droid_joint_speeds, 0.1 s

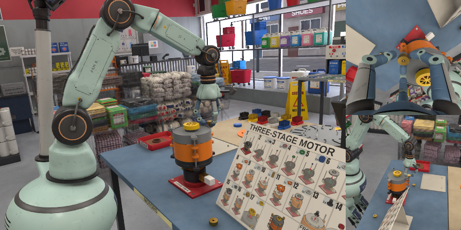R joints 11 16 99 2 58 156, 463 -86 1040, 0 0 -100, -98 -22 0, 35, tips 0 -26 147, 22 13 146, -22 12 147. Torso joints 273. Base. Camera -186 -898 1327, 50 83 -24, 85 -53 -8

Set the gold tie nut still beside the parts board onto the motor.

[0.01, -0.07, -0.04, 0.00, 0.11, 0.00, 0.75, 0.000, 0.000, 0.000, 0.000, 0.000, 0.000, 0.000, 0.000, 0.000, 0.000, 0.000, 0.000, 0.00]
